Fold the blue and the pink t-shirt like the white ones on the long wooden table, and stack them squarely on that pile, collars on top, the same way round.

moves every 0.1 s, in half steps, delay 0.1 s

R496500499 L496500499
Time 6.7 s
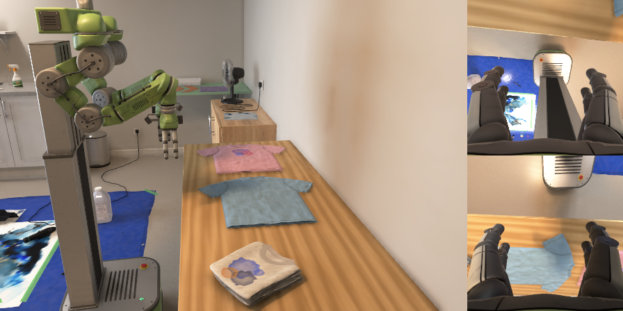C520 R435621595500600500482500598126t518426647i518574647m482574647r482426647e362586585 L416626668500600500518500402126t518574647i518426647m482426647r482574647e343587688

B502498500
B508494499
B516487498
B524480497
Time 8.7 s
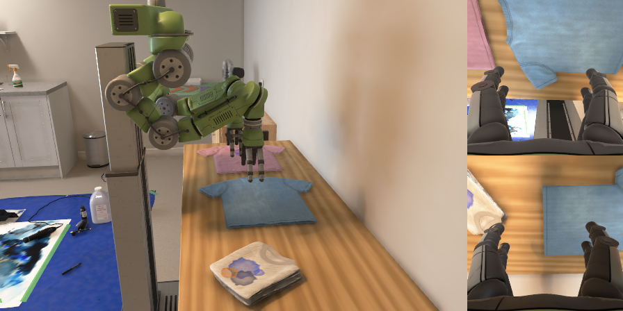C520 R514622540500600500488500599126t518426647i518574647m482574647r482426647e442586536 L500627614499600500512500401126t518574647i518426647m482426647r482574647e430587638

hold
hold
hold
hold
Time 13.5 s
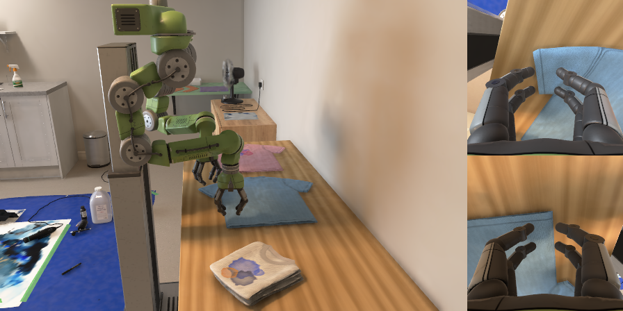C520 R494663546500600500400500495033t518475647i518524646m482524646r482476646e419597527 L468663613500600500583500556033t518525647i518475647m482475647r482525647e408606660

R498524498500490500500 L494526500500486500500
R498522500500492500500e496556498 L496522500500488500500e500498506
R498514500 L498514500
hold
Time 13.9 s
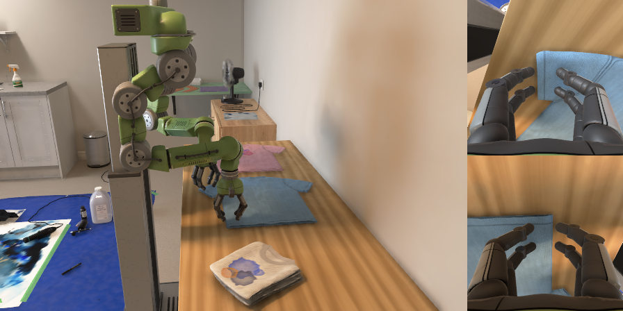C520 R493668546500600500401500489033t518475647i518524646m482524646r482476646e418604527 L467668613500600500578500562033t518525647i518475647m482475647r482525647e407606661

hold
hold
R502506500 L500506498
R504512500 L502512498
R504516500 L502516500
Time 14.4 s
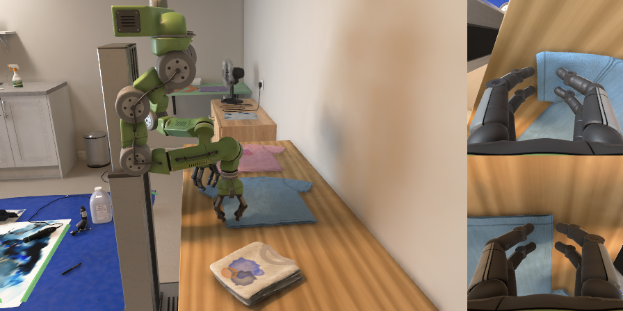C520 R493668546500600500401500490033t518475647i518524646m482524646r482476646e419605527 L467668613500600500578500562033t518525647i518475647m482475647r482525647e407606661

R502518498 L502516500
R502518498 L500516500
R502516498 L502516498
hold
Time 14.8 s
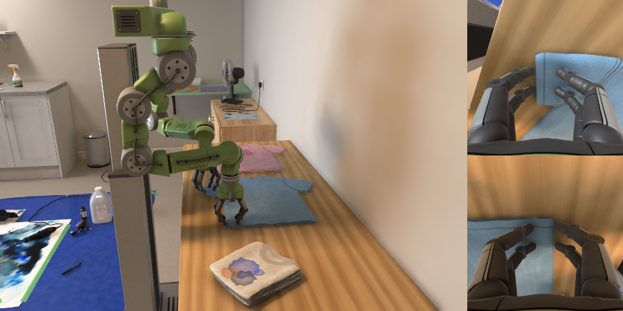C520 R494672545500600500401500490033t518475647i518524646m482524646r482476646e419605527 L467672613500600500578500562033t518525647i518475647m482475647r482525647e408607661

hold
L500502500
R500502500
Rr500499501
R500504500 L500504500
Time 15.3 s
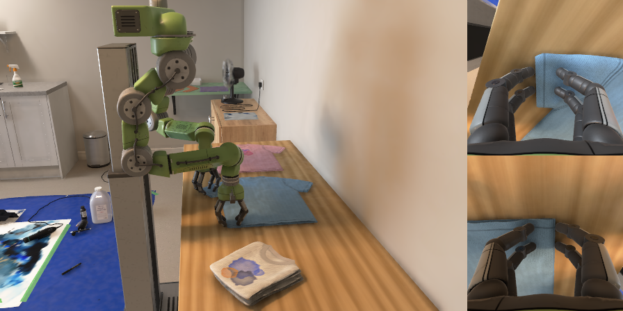C520 R494672545500600500401500490033t518476646i518524646m482524646r482476646e419605527 L467673613500600500578500562033t518525647i518475647m482475647r482525646e408607661

R500508500 L500506500
L500506500
Rr500498501
Rt500498500
Rt500498501r500497501 L500506500t500501500
Rt500501501i500498500m500498500r500501501 Lt500498500i500503500m500503500r500498501
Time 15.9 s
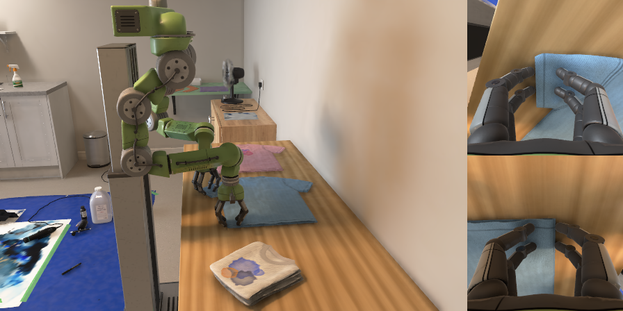C520 R494673546501600500401501490033t518476646i518524646m482524646r482476646e419606527 L467673613501600500578499562033t519524646i518475647m482475647r482524646e408607661

R500506500t500503501i500496501m500496501r500504501 L502506502t500496500i500505500m500505500r500496500
R502506500t500504500i500496500m500496500 L504506502500500502500
R504506500t500505500i500495500m500495500r500505500 L504506502t500496500i500505500m500505500r500496500
R504506500t500505500i500495500m500495500r500505500 L502504502t500496500i500505500m500505500r500496500
R504506500t500505500i500495500m500495500r500505500 L504504502t500496501i500505500m500505500
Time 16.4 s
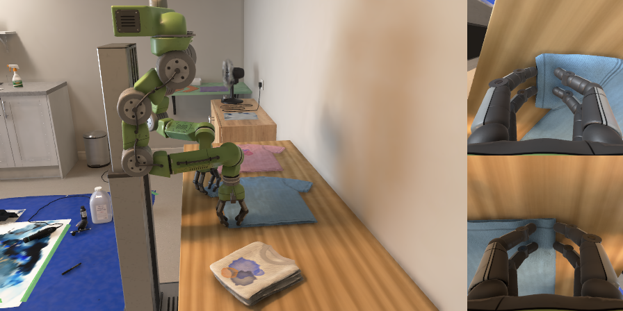C520 R495673546501600500401501490022t519481646i518519647m482519647r482482646e420606528 L468673614501600500578499562022t519520646i518481647m482481647r482520646e407607660

R502506500t500505500i500495500m500495500r500504500 L504504504t500496501i500505500m500505500r500497501
R502506500t500505500i500495500m500495500r500504500 L504504504t500496501i500505500m500505500r500497501
R504506500t500504500i500495500m500495500r500504500 Lt500495500i500505500m500505500r500497501
R504506500t500504500i500495500m500495500r500504500 L502506502t500495500i500505500m500505500r500496500
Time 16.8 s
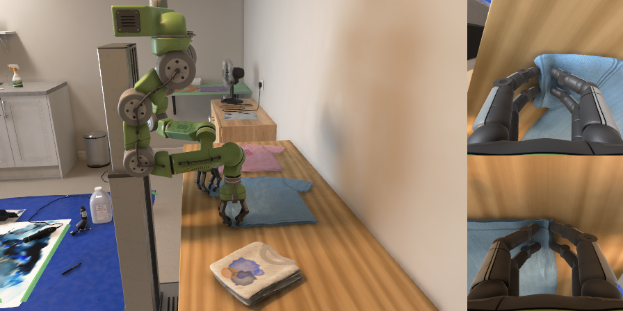C520 R496673546501600500401501490011t519487646i518514647m482514647r482486646e421606528 L469673614500600501578499562011t519514647i518487647m482487647r482515646e407607659

R504506500t500504501i500495500m500495500r500504501 L504506504t500495500i500505500m500505500r500495500
R504506500t500504501i500495500m500495500r500504501 L504504504t500495500i500506500m500505500
Rt500504501i500494500m500494500r500504501 L504504502t500496501i500506500m500505500r500496501
R500506498t500505500i500494500m500494500r500505500 Lt500495500i500506499m500506499r500496500
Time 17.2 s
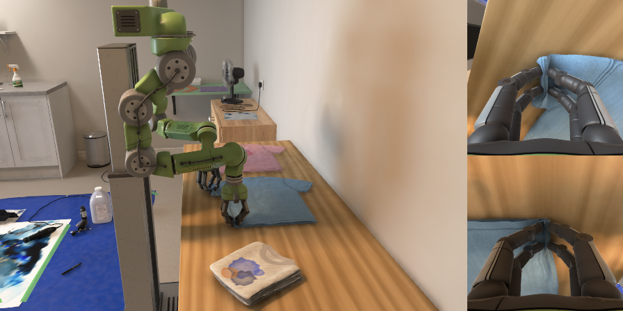C520 R497672546501600500401501490004t519491647i518510647m482510647r482490647e422607528 L470673615500600500578500562003t518510647i518491647m482491647r482511646e406607657

Rt500501500i500492499m500493499r500506500 Lt500500499i500508499m500506499r500495500
Ri500494498m500492498r500507499 Lt500500499i500504498m500507499r500494499
Rt500504498m500494497r500504498 L500506500m500507499
Rt500517492i500476487m500476487r500522488 Lt500491497i500513494m500512494r500489495
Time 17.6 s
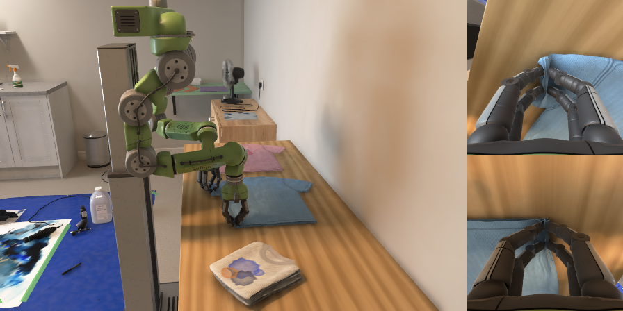C520 R497672546501600500401501490002t519491647i518509648m482509648r482492647e422607528 L470672615500600500578500562002t518510647i518492647m482493648r482510647e406607657

Rt500529482i500460471m500460471r500538473 Lt500478489i500531481m500530480r500470482
Rt500536474i500451458m500451458r500546461 Lt500468479i500545465m500544464r500456467
Lt500465476i500548459m500547459r500453462
Rm500452459
R500504500t500535475 L498502500
R500496500 L500488500
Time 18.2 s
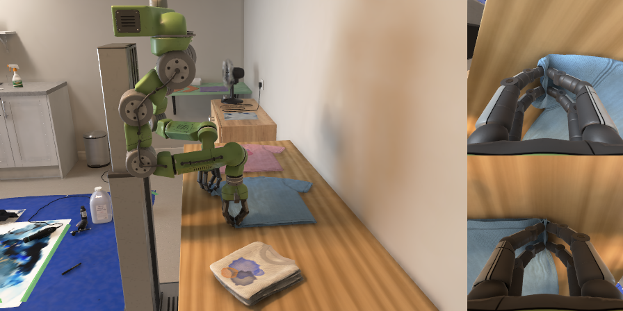C520 R497673546500600500401500489000t519493646i518508647m482508647r482493646e422607528 L470673615500600500578500562000t519508646i518493647m482494647r482510646e406607657

R502490498 L502474500
R502484498 L506464500500502500500
R504482500 L508460501500504500500
R506482500 L512456501500506500500
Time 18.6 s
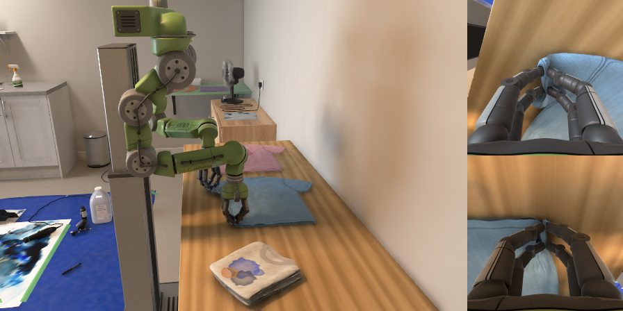C520 R497670546500600500401500490000t519493646i518508647m482508647r482493646e423606529 L471667615500600500579500562000t519508646i518493647m482494647r482510646e406607656

R508482501 L516456501500508500500
R510482501 L522454501500512500500
R510482501e506498502 L528456502500514502500e522512469
R514482501e514500503 L534456504502516502500e530512466
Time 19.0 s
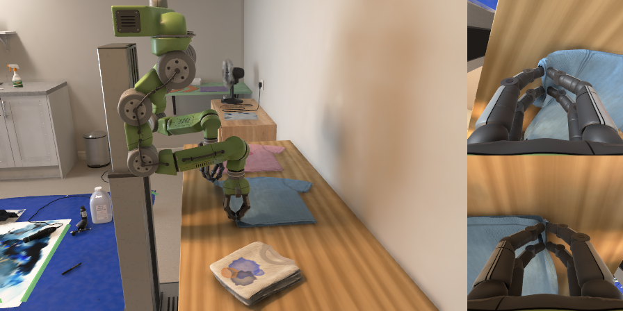C520 R499666546500600500401500490000t519493646i518508647m482508647r482493646e424606529 L475658616500600500583500556000t519508646i518493647m482494647r482510646e409608651

R514484501e518504505 L538460505502518500500e534508464
R518486503500498504500 L542464505500522504500
R518488501499498508500 L546468503499524508500
R520488501499500512500 L550472505499526510500
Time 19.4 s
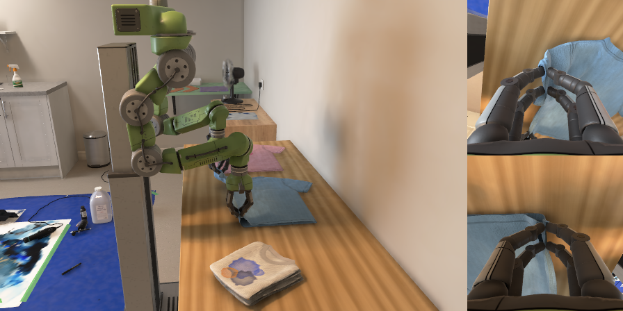C520 R502663546498600500401498489000t519493646i518508648m482508647r482493646e429607530 L483650616498600500590502544000t519508646i518493647m482494647r482510646e417608643

R522490501497500512500 L554474506497528512500
R524492504497500514500 L556480506497528512500
R524492504499500514500 L558482506495530512500
R524494504499500514500 L558488506495530512500
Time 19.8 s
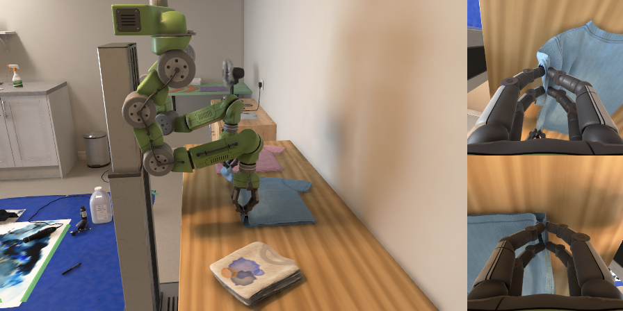C520 R506661547489599499401489489000t519493646i518508648m482508647r482493646e440607533 L493645617489599499596511526000t519508646i518493647m482494647r482509646e430602636

R522496503499500512500 L556492506495530512500
R522498503499500512500 L554496506493530512500
R520498501499500510500 L548500507493526510500
R510500501500500506500 L528500504
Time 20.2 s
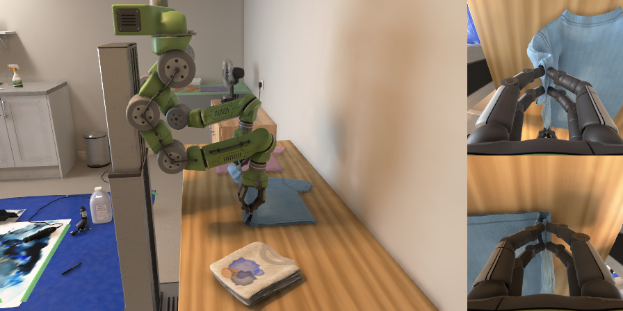C520 R511660547480598498403480489000t519493646i518508648m482508647r482493646e449606535 L505643619479598498598521505000t519508646i518492647m482494647r482509646e445595633

R502500500e506502500 Le508474499
L496500500
hold
hold
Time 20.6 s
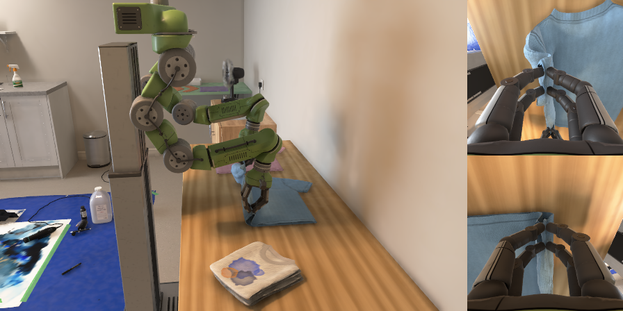C520 R512660547478598498403478489000t519493646i518509648m482508647r482493646e450606535 L507644619478598498598522501000t519508646i518492647m482494647r482509646e445592633

L500498500500502500500
hold
hold
hold
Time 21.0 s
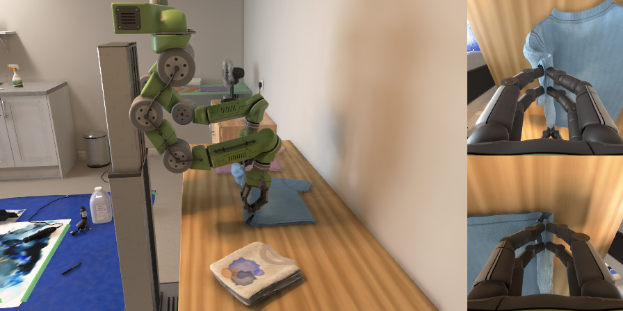C520 R512661547478598498403478489000t519493646i518509648m482508647r482493646e450606535 L507644619478598498598522500000t519508646i518492647m482494647r482509646e446592633

hold
hold
R506502500498500506500 L518504503496510504500
R516504501497500510500 L540510505493520510500
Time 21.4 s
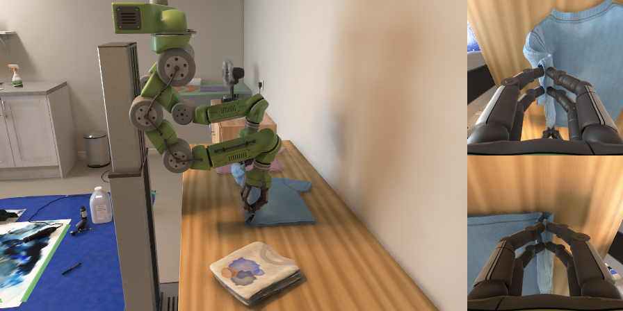C520 R512661547478598498403478489000t519493646i518509648m482508647r482493646e451605535 L507644619478598498598522500000t519508646i518492647m482494647r482509646e447592633

R522504501499500514500 L552516505491526513500
R522506501499500514500 L554520506491526513500
R520508503499500514500 L550524505491526511500
R518510503499500512500 L544526505491524509500
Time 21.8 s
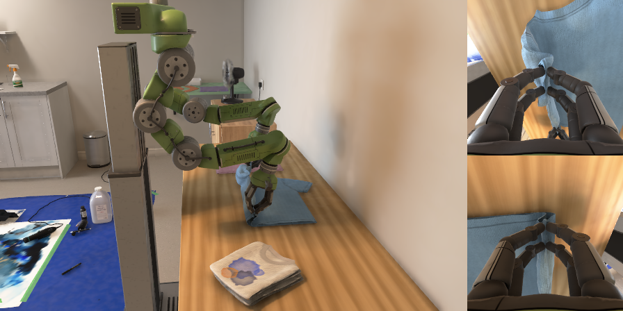C520 R516662548469595497406468490000t519493646i518509648m482508647r482493646e461603537 L518648620468595497593531481000t520508646i518492647m482494647r482509646e463589631

R514510503499500512500e524498504 L540530507491522509500e566490496
R512512501497500512500 L536532504489518509500
R512514501497500514500 L532536504491516511500
R512514501499500514500 L530540504491514511500
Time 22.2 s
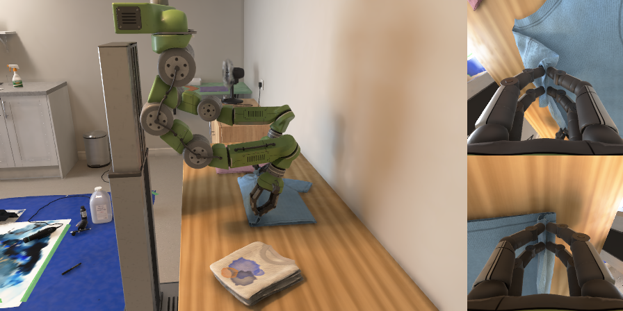C520 R520665548459591495410458490000t519493646i518509648m482508647r482493646e470602538 L527655621458591496585538464000t520508646i518492647m482494647r482509646e477588630

R510512503499500510500 L526540504493512508500
R506512502500500506500 L518540501494510504500
R502514500 L510538501496508502500
R500514500 L506536502498506500500
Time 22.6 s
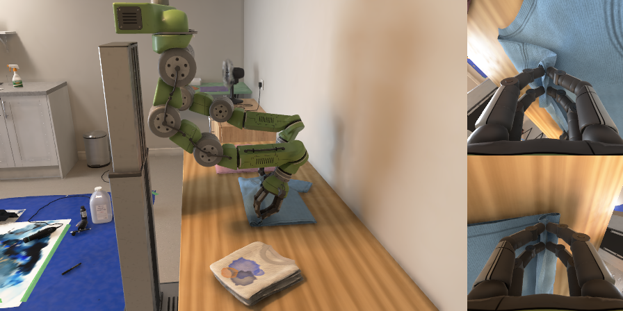C520 R521668549454588495412453490000t519493646i518509648m482508647r482493646e475602539 L531664622453588495580541456000t520508646i518492647m482494647r482509646e486590630

R500510500500500500500 L504534502
R500508500 L502530500498502498500
R500506500 L500518500
hold
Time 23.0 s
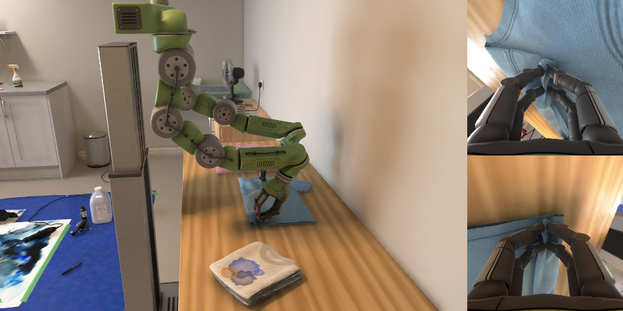C520 R522670549453588495412453490000t519493646i518509648m482508647r482493646e475604539 L532670622453588495579540454000t520508646i518492647m482494647r482509646e488592630

hold
hold
Lr500454463
hold
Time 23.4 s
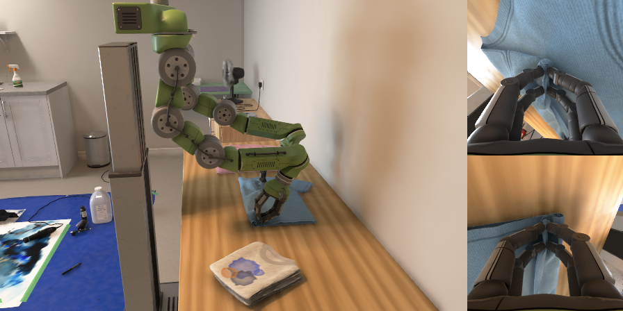C520 R522670549453588495412453490000t519493646i518509648m482508647r482493646e475604539 L532670622453588495580539454000t520508646i518492647m482494647r482509646e487592630

R496498500 L496498500
hold
hold
hold
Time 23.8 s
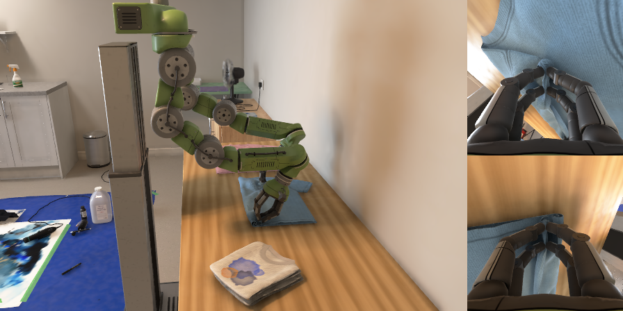C520 R522670548453588495412453490000t519493646i518509648m482508647r482493646e475604539 L532670622453588495580539454000t520508646i518492647m482494647r482509646e487592630

R492492499 L486484499
R486488499 L474470498
R482486499 L466468498
R482488499 L468472498
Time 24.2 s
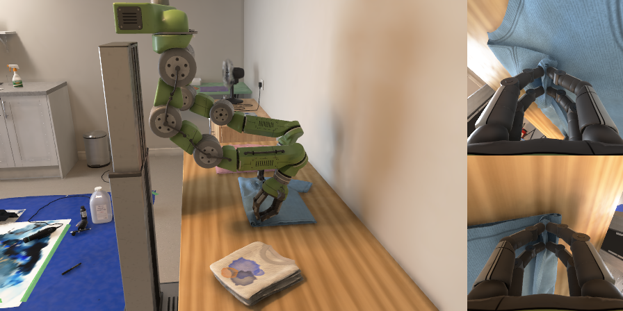C520 R520668548454588495412453490000t519493646i518509648m482508647r482493646e473603539 L528665621454589495580539454000t520508646i518492647m482494647r482509646e482591630

R486492499 L476480496
R492496499 L486490497
R498502500500500502500e504488500 L494508500
R500508500e508490501 L498520502
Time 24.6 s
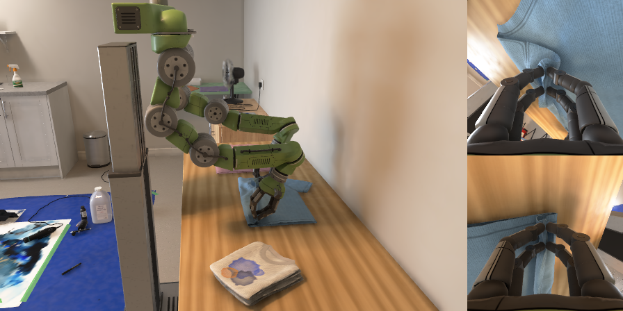C520 R518667548453588495412453490000t519493646i518509648m482508647r482493646e472602539 L525664621454588495580539454000t520508646i518492647m482494647r482509646e479591630

R502514500e508496501 L502530502
R502514500e506500500 L502532500
R500508500 L502520500
hold
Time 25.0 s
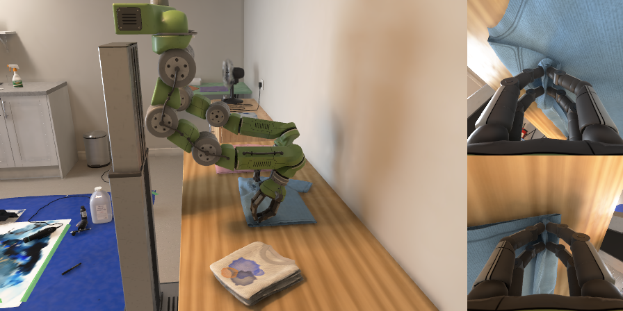C520 R518670548453588495413453490000t519493646i518509648m482508647r482493646e473601539 L526669621453588495580540454000t520508646i518492647m482493647r482509646e480594630

L498500500
hold
Rt500534476i500452459m500453460r500545463 Lt499467477i500548460m500546460r500455464
R500500500t500524485i500463473m500464474r500534476 L500498502t499477485i500536474m500535474r500466476
R502498500t500501496i500491492m500492493r500507494 L500498504t499499496i500508493m500507493r500492494
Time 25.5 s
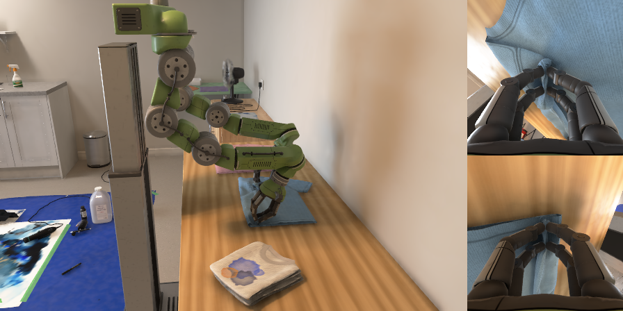C520 R518670548453588495412453490000t519493646i518509648m482508647r482493646e473601539 L525670621453588495580539454000t520508646i518492647m482493647r482509646e480594630

Rt500484500i500513499m500514499r500485500 L502498504t499515500i500486499m500485499r500513500
R502496500t500481501i500518500m500518500r500481501e506490500 L504498504t499517501i500481500m500481500r500517501
R504498500t500481502i500520501m500520501r500478502e508490501 L506496504t499518502i500478501m500479501r500520502
R506496500t500493501i500510501m500510501r500490501e510494503 L506496504t499513502i500489501m500489501r500510501
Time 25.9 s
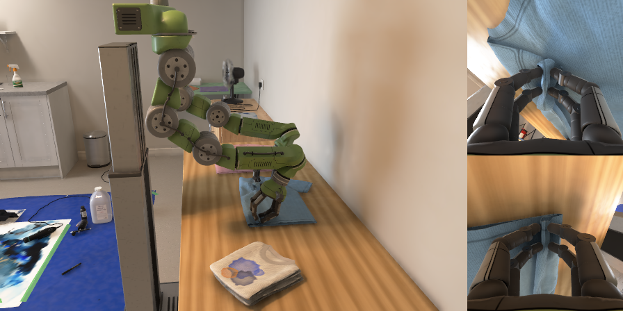C520 R520669548453588495412453490031t519475646i518523646m482523647r482477646e474600539 L527669622453588495580539454028t519522645i518477646m482477646r482523646e481593631

R508496503t500499500i500502500m500503500r500498500e510498503 L508496505t499510501i500497500m500498500r500502500
R510496503m500498500e510496503 L510496505t500509502
R510496503t500506499i500491498m500490498r500509498 L510496505t500504501i500503499m500503499r500497499
R510494501500500498500t500511497i500485496m500484496r500515496 L510496505t501489498i500515496m500515496r500485496
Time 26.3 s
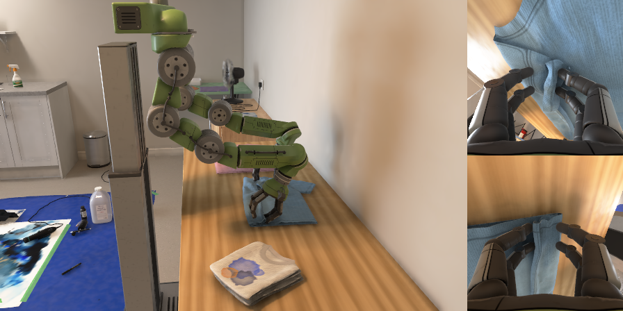C520 R522669548453588495412453490032t519475646i518524646m482524646r482476646e476599539 L529668623453588495580539454038t518528646i518474646m482475646r482525646e483592631

R512492501500500496500t500511497i500485496m500485496r500515496 L512494507500500498500t501479493i500527489m500527489r500473489
R512492501500500494500t500506499i500492498m500492498r500508498 L512492507500500494500t501475491i500531486m500531486r500469486
R516490503501500492500i500499501m500499501r500501501 L516488507501500492500t500485495i500518493m500518493r500482493
R520490503501500490500t500490503i500514504m500514504r500486504 L518488507501500490500t500497501i500502502m500506500r500494500
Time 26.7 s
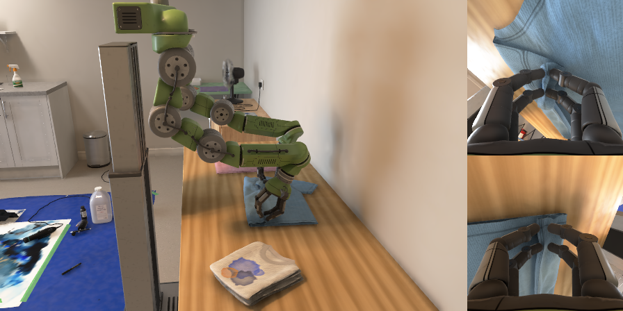C520 R525668549456590495411456490010t519485644i518511643m482511643r482489643e477599539 L532667624456590495581537454000t519510641i518495639m482492640r482508640e484592631

R526488504501500490500 L524486508503500488500t500500502i500499503m500502501r500498501
R530486504501500488500 L528486508503500488500t500501502i500497504m500500502r500500502
R532484504501500488500 L530482508501500490500i500496503m500499502r500501502
R530486502503500490500m500502500 L528484508501500490500t500501502i500496503m500498502r500502502
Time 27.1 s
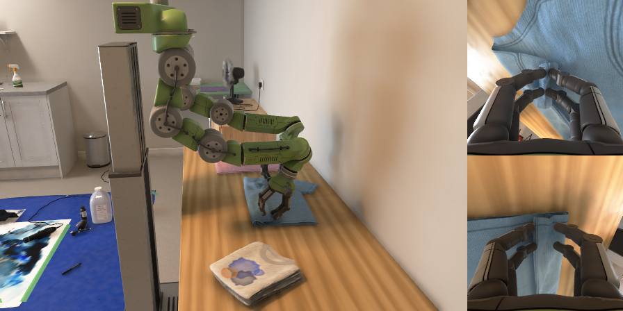C520 R530665549462593496408462490032t519476647i518524647m482523647r482476647e478599540 L537665626462593496583532455003t519512644i518493643m482491643r482509643e485591632

R520490501 L518488505i500497502
R506494500500500496500 Lt500506502i500491502m500491502r500509502
L498498500t500511501i500486502m500486502r500514502
Lt500511501i500487502m500486502r500514502
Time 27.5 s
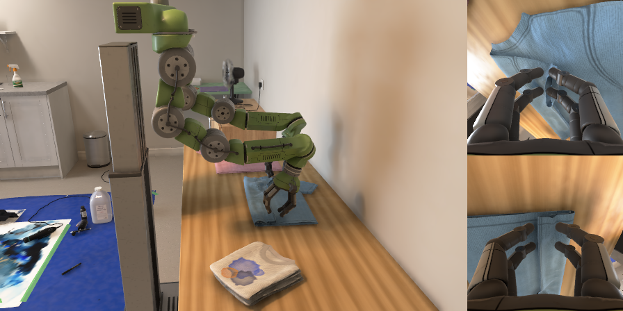C520 R534664550466594497407466490033t519475647i518524647m482525647r482475647e479599540 L541663627466594497584529455013t519515646i518486646m482487645r482513645e486591632

Li500491501r500509501
R502498500 L502498500500500498500t500503500
R514492503500500496500 L516492499500500494500
R528486504501500490500 L532484496501500490500
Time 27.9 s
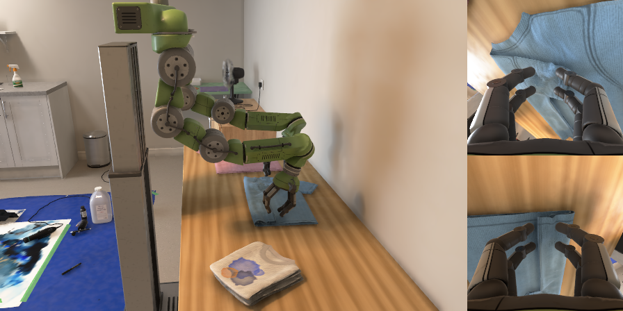C520 R535664550466594496406466490033t519475647i518525647m482525647r482475647e480599540 L541663626467594497585528455033t519524647i518475647m482475647r482524647e486591632

R538484505501500484500 L544482495501500486500
R544484505503500482500 L550484495501500484500
R546488505503500482500 L552488497501500482500
R550490505501500480500 L554490496503500480500
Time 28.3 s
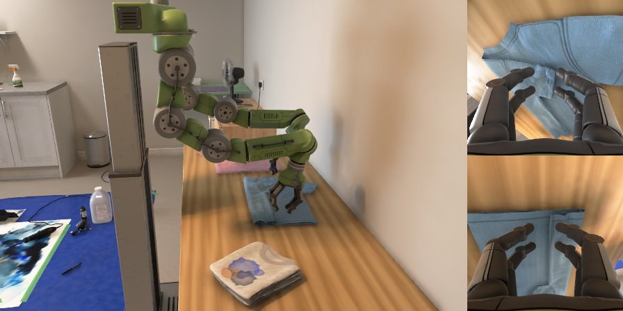C520 R545661551478598498403478489033t519475647i518525647m482525647r482475647e482599540 L552659626477597498587519455033t519525646i518475647m482475647r482525647e490590631

R550496505501500482500 L556496496503500480500
R550500505501500482500 L556500496501500482500
R550506505503500484500 L556510498501500484500
R550514505503500486500 L554516498501500484500
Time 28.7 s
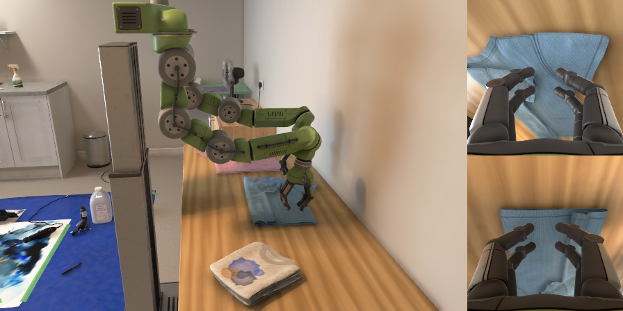C520 R554661552489599499401489489033t519475647i518525647m482525647r482475647e486600541 L563659625488599499589510455033t519525646i518475647m482475647r482525647e495589630

R546520505501500488500 L550524497501500486500
R540524505501500488500 L544528497501498488500
R534524504501500488500 L538528499501498488500
R528520504501500490500 L530524500501500490500
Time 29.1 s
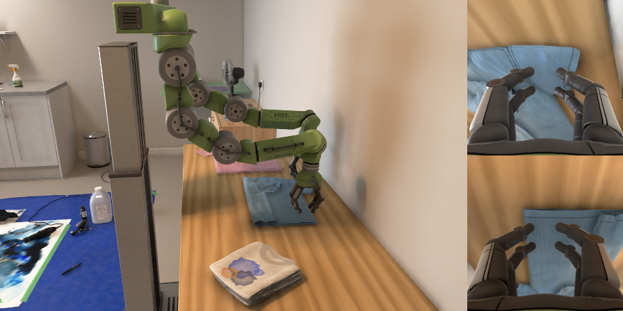C520 R565666553497600500401497489033t519475647i518525647m482525647r482475647e490601541 L575666624497600500590503456033t519525646i518475647m482475647r482525647e501588629

R514510503 L516514501
R504502500 L504504500500500496500
hold
hold
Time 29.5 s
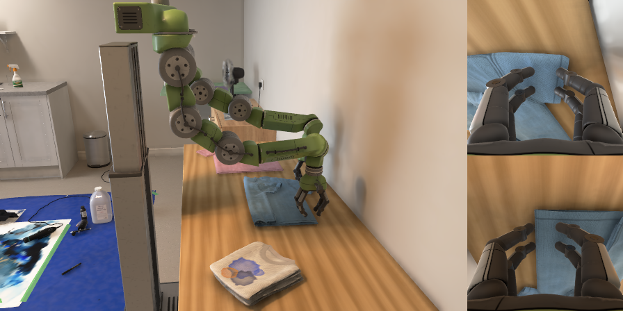C520 R568668553499600500401499489033t519475647i518525647m482525647r482475647e491601541 L578668624500600500590500456033t519525646i518475647m482475647r482525647e502587629

hold
L498498500
R504502494500504500500 L507500490
R511506489500506500500 L517502479500502500500
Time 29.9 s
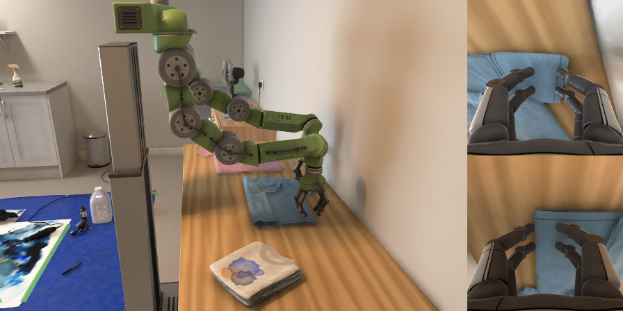C520 R567668553500600500401500489033t519475647i518525647m482525647r482475647e491601541 L578668624500600500590500456033t519525646i518475647m482475647r482525647e503587629

R513510487500506500500 L524504478
R511510489500506498500 L519508479
R505512492 L511510487
R500510496500504500500 L505512490
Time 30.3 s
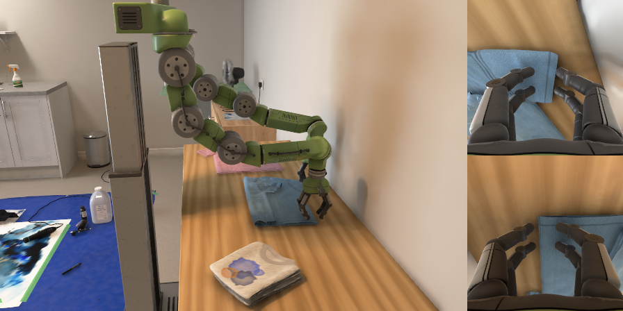C520 R570670551500600500400500493033t519475647i518525647m482525647r482475647e493601541 L583670620500600500589500455033t519525646i518475647m482475647r482525647e510581627

R498512498 L500516496500502500500
R498514500 L498516500
R498510500 L496510502
hold
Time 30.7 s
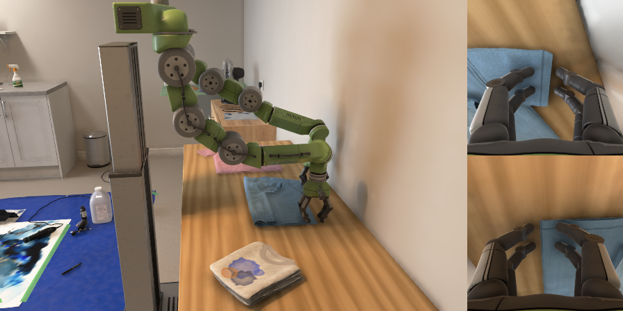C520 R570672550499600500400500495034t519475647i518525647m482525647r482475647e494601541 L584673619500600500589501454033t519525646i518475647m482475647r482525647e515575626

hold
hold
R496506500t500506500i500495500m500495500r500505500 L492504501t500496500i500505500m500505500r500495500
R494506500 L490504503
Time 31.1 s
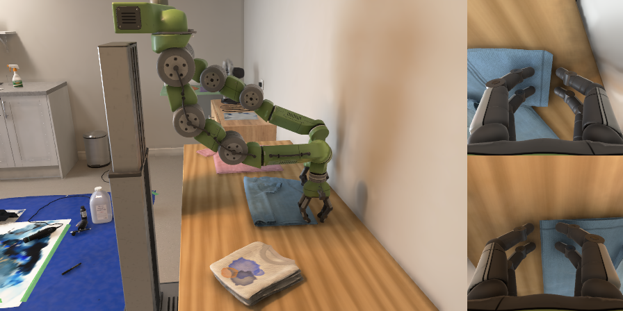C520 R570672550499600500400499495033t519475647i518525646m482525646r482475647e494601541 L584673619500600500589500454033t519524646i518475647m482475646r482525647e515576626

R490506499t500506500r500505500 L490504503t500496500i500505500r500495500
R490504499500500498500t500506500i500496500m500496500r500505500 L490504503t500496500i500505500m500504500r500495500
R492504499t500506500i500496501m500496501r500505500 L492504503t500496500i500504500m500504500r500495500
R492504501t500506500i500497501m500496501r500505500 L490504503t500496500i500504500m500504500r500495500
